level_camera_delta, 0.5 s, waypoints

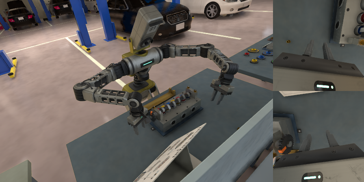R -66 638 542, 0 100 0, -66 0 -75, 50. L 396 627 696, -27 96 -11, -40 0 92, 31. Base. Camera 758, -8 57 82, 99 14 0

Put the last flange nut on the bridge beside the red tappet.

R500500500500500500500 L535526457493433507500
